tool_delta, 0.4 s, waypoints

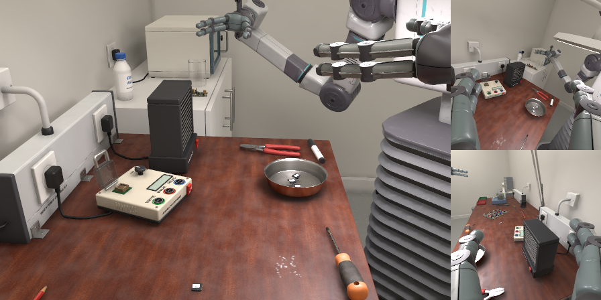R -8 189 1196, -42 12 -90, -91 -5 42, 125, tips 0 -72 146, 12 70 147, -12 70 147. L 180 94 515, -47 7 88, 86 -20 48, 126, tips 0 75 145, 12 -74 147, -12 -74 147. Camera 508, 0 42 91, 100 1 0

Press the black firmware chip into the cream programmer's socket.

R508492584494493514469t500515500i500481500m500481500 L500500500
